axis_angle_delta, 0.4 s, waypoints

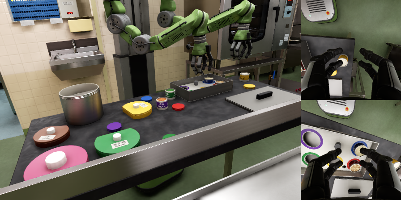R 441 105 99, 1 16 -99, -14 98 15, 45, tips 19 -30 146, 18 30 146, -18 30 146, -18 -30 146. L 448 409 124, 0 0 -100, 14 99 0, 41, tips 19 29 146, 18 -28 146, -18 -29 146, -18 29 146. Base. Camera 1144 -657 376, -79 48 -39, 54 84 -7

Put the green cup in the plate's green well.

right position: -0.2 -8.2 0.2; rotation: -0.02 0.03 1.00 28.9; gripper: 4.5; thumb: 0.0 0.0 0.0; index: 0.0 0.1 0.0; middle: 0.0 0.1 0.0; ring: 0.0 -0.1 0.0
left position: 0.0 0.0 0.0; rotation: 1.00 0.05 0.02 0.1; gripper: 4.1; thumb: 0.0 -0.1 0.0; index: 0.0 0.0 0.0; middle: 0.0 0.0 0.0; ring: 0.0 0.1 0.0
base: 0.0 0.0 0.0
